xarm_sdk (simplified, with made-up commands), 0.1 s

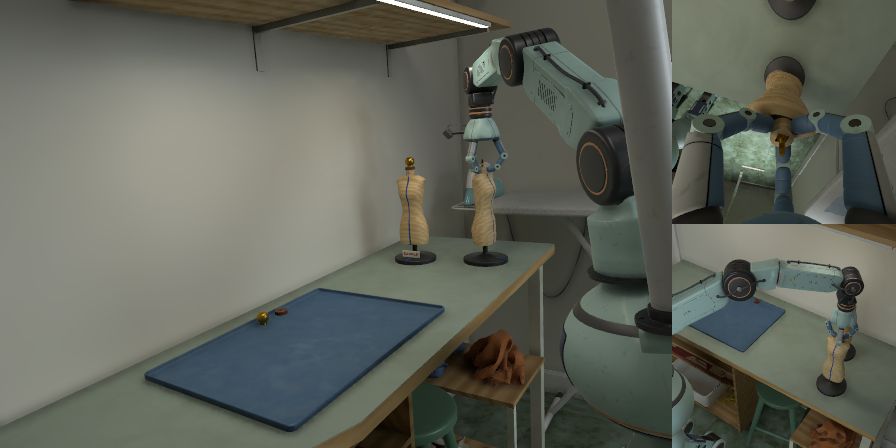R 391 -521 254, -1 1 -100, -20 -98 -1, 22, tips 0 -21 132, 15 9 132, -17 9 132. Base. Camera -126 884 419, 58 -79 -19, -81 -58 -9
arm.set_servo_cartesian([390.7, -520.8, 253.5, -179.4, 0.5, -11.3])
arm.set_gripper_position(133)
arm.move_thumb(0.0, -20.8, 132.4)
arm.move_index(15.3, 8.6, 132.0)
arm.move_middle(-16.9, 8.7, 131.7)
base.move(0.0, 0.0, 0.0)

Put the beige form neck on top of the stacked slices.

arm.set_servo_cartesian([390.5, -520.7, 252.4, -179.5, 0.4, -11.3])
arm.set_gripper_position(126)
arm.move_index(15.8, 8.6, 132.0)
arm.move_middle(-16.9, 9.2, 131.6)
